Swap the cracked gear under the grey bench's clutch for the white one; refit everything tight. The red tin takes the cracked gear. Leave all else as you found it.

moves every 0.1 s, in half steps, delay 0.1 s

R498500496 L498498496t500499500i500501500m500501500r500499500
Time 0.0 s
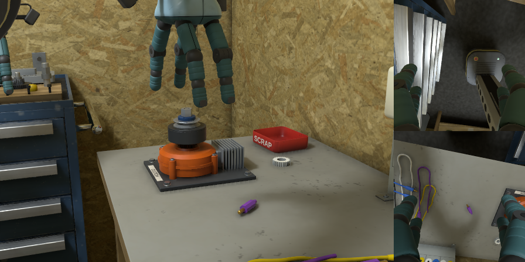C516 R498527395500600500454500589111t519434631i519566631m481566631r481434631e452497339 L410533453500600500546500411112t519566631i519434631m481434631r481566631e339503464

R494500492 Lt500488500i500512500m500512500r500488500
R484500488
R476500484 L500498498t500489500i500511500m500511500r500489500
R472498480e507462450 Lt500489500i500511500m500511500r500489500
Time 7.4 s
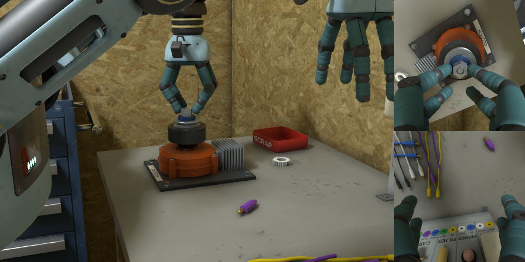C516 R552527397500600500490500599111t519434631i519566631m481566631r481434631e491489353 L497548467500600500403500523016t519516631i519484631m481485631r481515631e445507520

L498502500500498500500t500466475i500547456m500545458r500455458
L496502500500490500500t500464473i500549451m500539459r500461459
L490500500500454500500t500463472i500549450m500539459r500460459e492496500
L484498498500412500500t500463474e488494500
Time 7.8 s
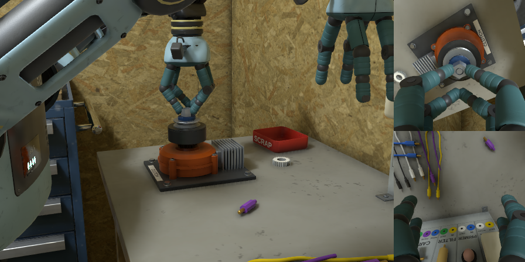C516 R552527397500600500490500599111t519434631i519566631m481566631r481434631e491489353 L497548467500600500402500521011t519514629i519486630m481496626r481505626e445507521

L478498496500376500500e484492500
L476498492500360500500e486492500
L476498488502352500500e488488498
L478498484502352500500e492484496
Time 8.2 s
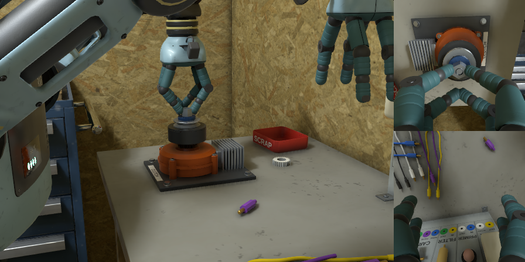C516 R552527397500600500490500599111t519434631i519566631m481566631r481434631e491489353 L494548467500600500406500466011t518514629i519486630m481496626r481504626e442506521

L482498480500350500500e496480492
L486498478500352500500e504486492
L490498476500352500500e510488492
L494498474500352500500e512484490
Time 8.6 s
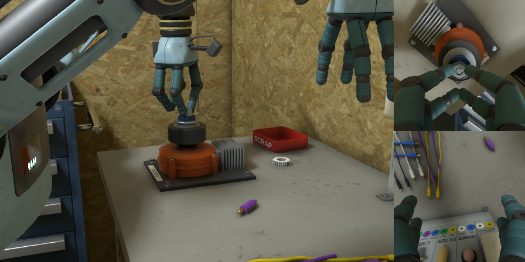C516 R552527397500600500490500599111t519434631i519566631m481566631r481434631e491489353 L492548464501600500461500408011t518514629i519486630m481496626r481504626e441504520

L500498474498350500500
L504498476498350500500
L508498478498350500500
L512498480500352500500e520482484
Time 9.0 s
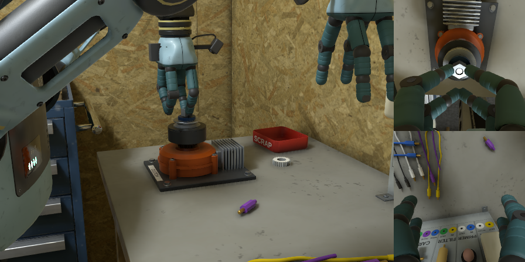C516 R552527398500600500490500599111t519434631i519566631m481566631r481434631e491489353 L492548461500600500542500409011t518514629i519486630m481496626r481504626e443501518

L516498484500352500500e524490488
L518498486500352500500e522490488
L520498492500350500500
L520498496500350500500e514494492
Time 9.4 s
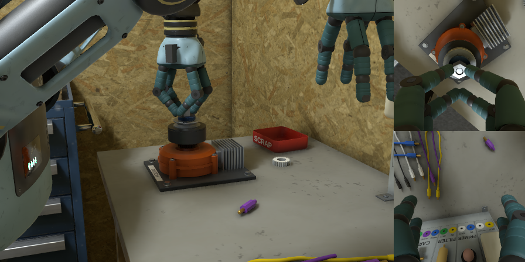C516 R552527398500600500490500599111t519434631i519566631m481566631r481434631e491489353 L495548458500600500595500469011t518514629i519486630m481496626r481504626e445498516

L520498502500350500500e510492492
L518498506500352498500e510500496
L516498510500352498500e506502498
L514498514500352500500
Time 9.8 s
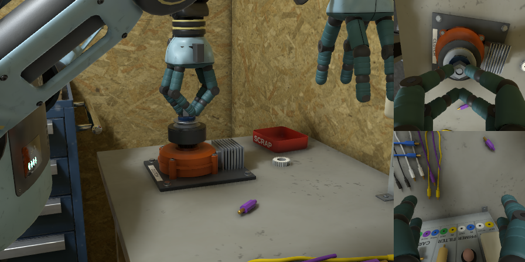C516 R552527398500600500490500599111t519434631i519566631m481566631r481434631e491489353 L499548459500600500582500558011t518514629i519486630m481496626r481504626e447497515

L510500516500350500500e500508504
L506498518500350500500e496508506
L502498520502350500500e490504506
L498498520502358500500e486498504
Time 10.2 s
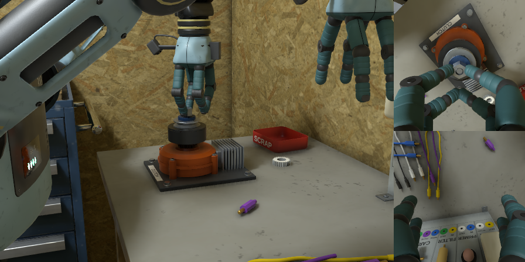C516 R552527398500600500490500599111t519434631i519566631m481566631r481434631e491489353 L500548461500600499523501597011t518514629i519486630m481496626r481504626e447498516

L496498514502396500500
hold
hold
hold
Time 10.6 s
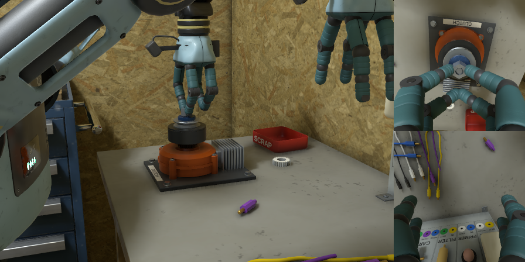C516 R552527397500600500490500599111t519434631i519566631m481566631r481434631e491489353 L500548464500600500460500592011t518514629i519486630m481496626r481504626e444498516

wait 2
Lt500479490i500532480m500524483r500476483
Lt499500500i500499500m500501500r500501500
Lt500502500i500498500m500498500r500502500
L500500496500510500500t500504500i500496500m500496500r500504500
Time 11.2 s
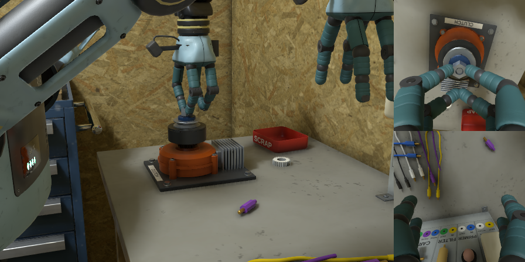C516 R552527397500600500490500599111t519434631i519566631m481566631r481434631e491489353 L500548464500600500458500591013t518514630i519485630m481495627r481505627e444498516

L502500490500550500500t500504500i500497500m500496500r500503500
L502500482500596500500
L500498476500632500500t500501500i500498500m500494501r500505501e520504496
L496498474500648500500t500501501i500497501m500491503r500508503e520506496
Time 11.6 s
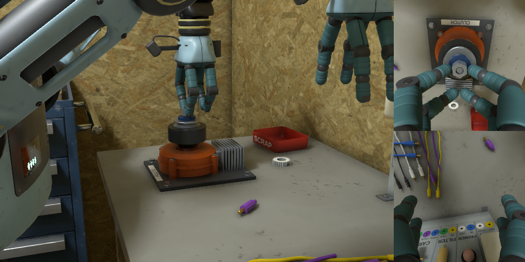C516 R552527397500600500490500599111t519434631i519566631m481566631r481434631e491489353 L501548463500600500478500597021t518519630i519481630m481491627r481509627e446499516

L490498474500654500500t500502501m500490503r500510503e518506498
L486500476500656500500m500492503r500508503e516510500
L482500480500656500500m500494502r500506502e512514504
L480500482500656500500t500501500i500499500e508516506
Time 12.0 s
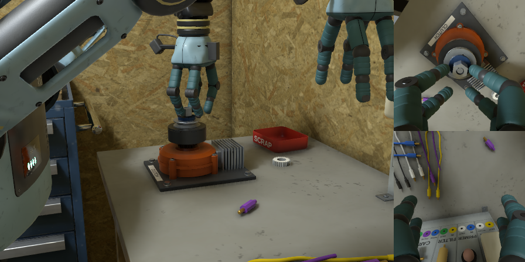C516 R552527397500600500490500599111t519434631i519566631m481566631r481434631e491489353 L500548460500600500557500582025t518521631i519479631m481482630r481518630e448500516

L476498488500658500500e504518508
L474498492500658500500r500502500e500520510
L474498498500658500500e496522512
L474500504500656500500r500501500e494524514
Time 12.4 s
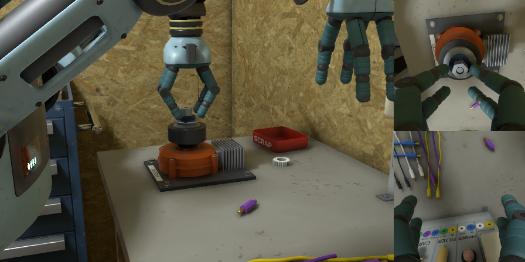C516 R552527397500600500490500599111t519434631i519566631m481566631r481434631e491489353 L496548458500600500600500508027t518522631i519478631m481479631r481521631e449502517

L476500510500656500500e492526514
L478500514500656500500e490526514
L482498516500656502500e490526514
L486498518500656500500e490526512
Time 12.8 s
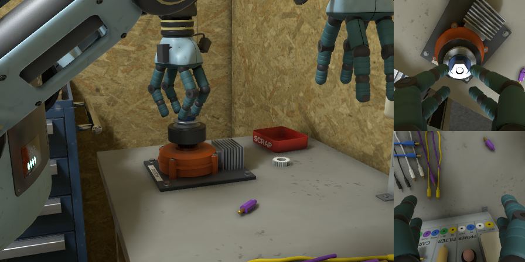C516 R552527397500600500490500599111t519434631i519566631m481566631r481434631e491489353 L493548459500600500571500429027t518522631i519478631m481479631r481522631e448506519

L492498520500658500500e490524512
L498500522500658500500e492522510
L504500522500658500500e494518508
L508498522500656500500
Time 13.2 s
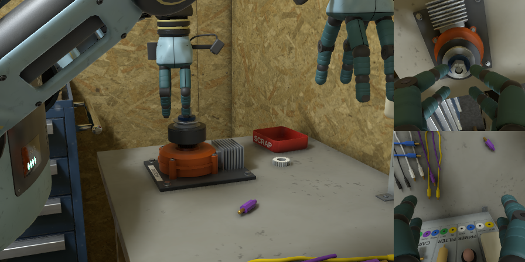C516 R552527397500600500490500599111t519434631i519566631m481566631r481434631e491489353 L491548463500600500491500400027t518522631i519478631m481479631r481522631e446510521

L512498518500656500500
L516498514500656500500
L520500510502658500500e512506498
L520500506500650500500
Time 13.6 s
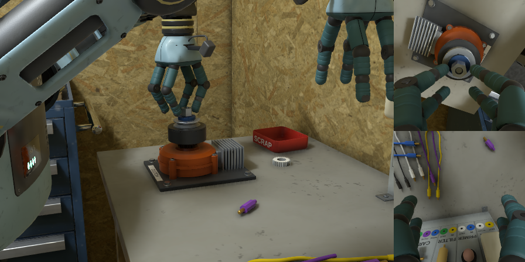C516 R552527397500600500490500599111t519434631i519566631m481566631r481434631e491489353 L493548466500600500418500443027t518522631i519478631m481479631r481522631e446513522

L514498502500610498500
L508498500
hold
L500500498502506500500
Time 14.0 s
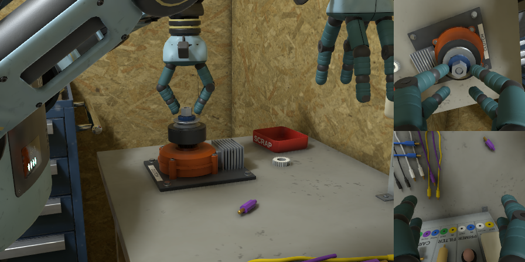C516 R552527397500600500490500599111t519434631i519566631m481566631r481434631e491489354 L496548467500600499400500506027t518522631i519478631m481479631r481522631e447514522

hold
hold
L498498498500500500500
hold
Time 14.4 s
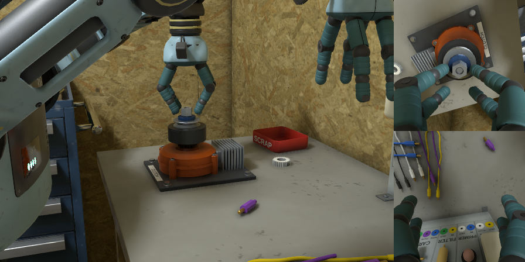C516 R552527397500600500490500599111t519434631i519566631m481566631r481434631e491489354 L496548467500600500400500509027t518522631i519478631m481479631r481522631e448514522

hold
L498498498500502500500t500496500i500505500m500505500r500496500
hold
Lt500496500i500505500r500496500
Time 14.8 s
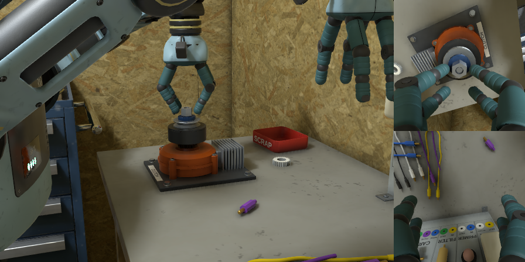C516 R552527397500600500490500599111t519434631i519566631m481566631r481434631e491489354 L496548467500600500400500510022t518519631i519481631m481481631r481520631e448514522

L496500496500494500500t500496500i500505500m500505500r500496500
L490500496500454500500t500496500i500505500m500504500r500496500
L482498494500406500500t500496500i500501499r500496500
L478498492500368500500t500494497i500512495m500510496r500490496e488492502
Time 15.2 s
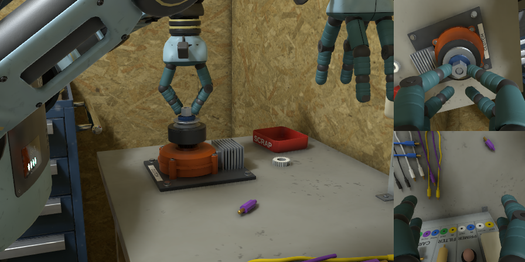C516 R552527397500600500490500599111t519434631i519566631m481566631r481434631e491489354 L495548467500600500400500490016t518516631i519483632m481486631r481516631e447514522

L476498488500350500500t501478489i500535479m500532481r500468482e488488500
L480498484500344500500t501467478i500549459m500544461r500456463e492486498
L482498478500342500500t500466476i500549455m500538463r500462464e498486496
L486496476500342500500t500467478i500548457m500537466r500464467e504484494
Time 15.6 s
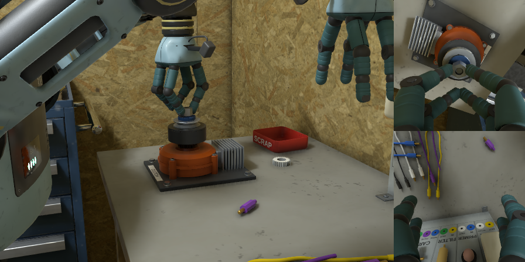C516 R552527397500600500490500599111t519434631i519566631m481566631r481434631e491489353 L493548466500600500433500426012t519514630i519486631m481496627r481505627e445513522

L490496474500342500500i500548458m500536467r500464468e506480492
L496496474500342500500i500548457m500536466r500464467e510478490
L502496474500342500500e512476488
L506496476500342500500e514474486
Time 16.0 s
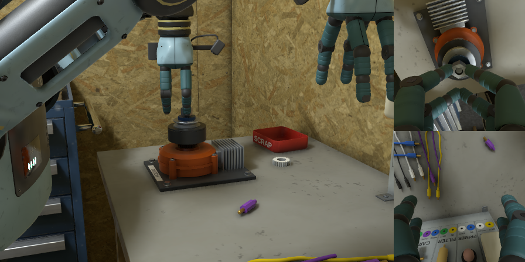C516 R552527397500600500490500599111t519434631i519566631m481566631r481434631e491489353 L491548462500600500514500401012t519513629i519486631m481496627r481505627e446510521

L512496476500342500500e514474486
L516496480500342500500e516474484
L518496484500342498500e512474484
L520496490500342498500e508476486
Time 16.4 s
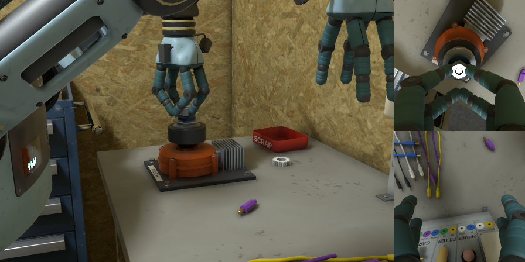C516 R552527398500600500490500599111t519434631i519566631m481566631r481434631e491489353 L494548458499600500585501447011t519513629i519486631m481496627r481505627e448506519

L522496494502342498500e506474486
L522496500500342500500e504478488
L520496506500342500500e500480490
L518496510500342498500
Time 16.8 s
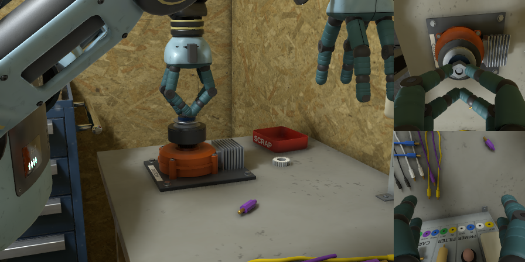C516 R552527398500600500490500599111t519434631i519566631m481566631r481434631e491489353 L498548458499600500595501531011t519514629i519486631m481496627r481505627e449502517

L514496514502342500500
L510496518502342500500
L506496520502342500500e486488498
L500496520502342500500e480488500
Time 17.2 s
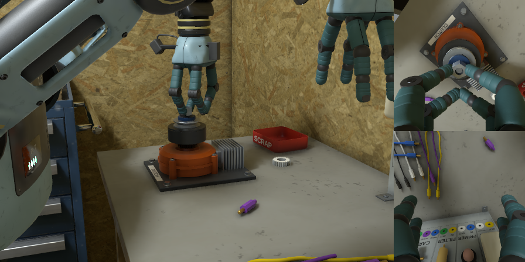C516 R552527398500600500490500599111t519434631i519566631m481566631r481434631e491489353 L500548461500600499537501593011t519514629i519486631m481496627r481505627e448500516

L496496520502350500500e478488500
L494496514500392500500e484492500
L496496506500438500500
hold
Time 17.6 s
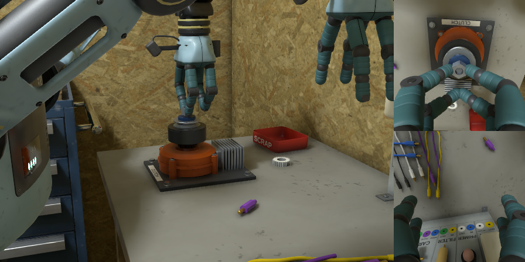C516 R552527398500600500490500599111t519434631i519566631m481566631r481434631e491489353 L500548464500600499463501593011t519514629i519486631m481496627r481505627e445498516

hold
hold
hold
Lt500482491i501529483m500521486r500479486
L500496496502510500500t500499500i500499500m500501500r500501500
